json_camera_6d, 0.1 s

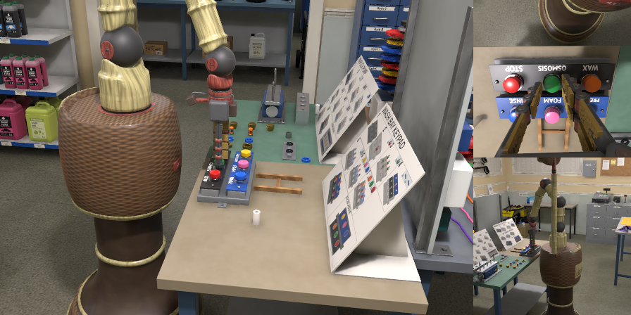R -49 -6 1377, -2 90 43, 8 -43 90, 36. Base. Camera 1498, 2 -90 -43
{"arm": {"position": [-0.049, -0.006, 1.377], "rotation": [-0.997, -0.054, 0.062, 0.079, -0.432, 0.898], "gripper": 0.036}, "base": [0.000, 0.000, 0.000]}

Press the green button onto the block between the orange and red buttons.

{"arm": {"position": [-0.048, -0.032, 1.365], "rotation": [-0.997, -0.054, 0.062, 0.079, -0.433, 0.898], "gripper": 0.076}, "base": [0.000, 0.000, 0.000]}
